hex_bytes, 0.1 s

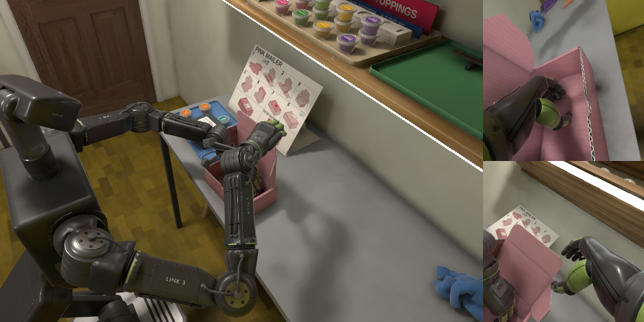R 73 692 823, 26 80 54, 43 -60 68, 62, tips 15 8 124, 21 85 125, 4 85 125, -13 86 121, -27 88 109. L 6 958 869, 0 100 0, -86 0 50, 40, tips 16 -25 123, 21 -84 125, 4 -77 124, -13 -81 121, -27 -83 109. Base. Camera 1775, 0 68 73, 100 0 0

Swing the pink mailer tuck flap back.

83685E8087C67D07F15AC8008008008008008008008008008008008008008008007FC8048018008008008FA7FF821809800800800800800800800800800800800800800800800
